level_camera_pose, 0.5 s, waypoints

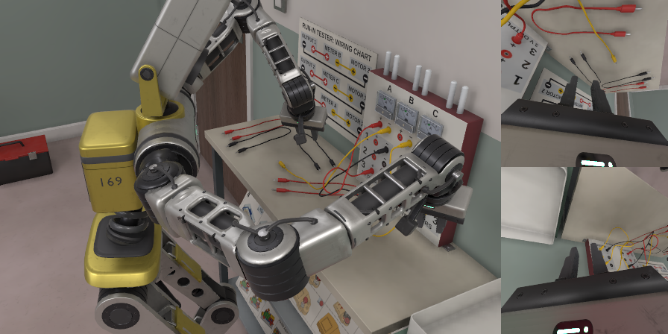R 321 564 720, 24 88 40, -86 0 50, 23. L 149 632 1199, 22 82 53, -93 1 37, 26. Base. Camera 798, -1 52 85, 100 1 0
R580641430524588540414500550023 L537658550522582553407501537026 B500500500

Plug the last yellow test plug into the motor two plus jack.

L522687575487582556403500478026
